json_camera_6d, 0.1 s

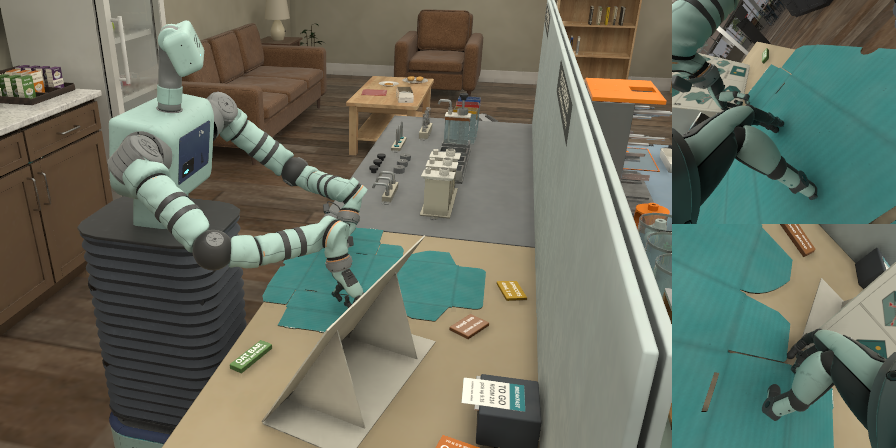R 27 212 1637, -22 78 59, 68 55 -49, 28, tips 13 11 91, 13 68 91, 5 36 62. L 10 110 1843, 1 93 38, 25 -37 90, 81, tips 13 11 103, 18 -89 104, 3 -89 106. Base. Camera 878, -1 -91 -41
{"right": {"position": [0.027, 0.212, 1.637], "rotation": [0.705, -0.293, 0.647, 0.676, 0.553, -0.487], "gripper": 0.028, "thumb": [0.013, 0.011, 0.091], "index": [0.013, 0.068, 0.091], "middle": [0.005, 0.036, 0.062]}, "left": {"position": [0.010, 0.110, 1.843], "rotation": [-0.969, -0.085, 0.234, 0.249, -0.367, 0.896], "gripper": 0.081, "thumb": [0.013, 0.011, 0.103], "index": [0.018, -0.089, 0.104], "middle": [0.003, -0.089, 0.106]}, "base": [0.000, 0.000, 0.000]}

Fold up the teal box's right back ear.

{"right": {"position": [0.030, 0.211, 1.642], "rotation": [0.704, -0.309, 0.639, 0.677, 0.566, -0.471], "gripper": 0.028, "thumb": [0.013, 0.011, 0.091], "index": [0.013, 0.068, 0.092], "middle": [0.005, 0.036, 0.062]}, "left": {"position": [0.010, 0.123, 1.850], "rotation": [-0.968, -0.099, 0.230, 0.250, -0.404, 0.880], "gripper": 0.081, "thumb": [0.013, 0.010, 0.103], "index": [0.018, -0.089, 0.104], "middle": [0.003, -0.092, 0.106]}, "base": [0.000, 0.000, 0.000]}
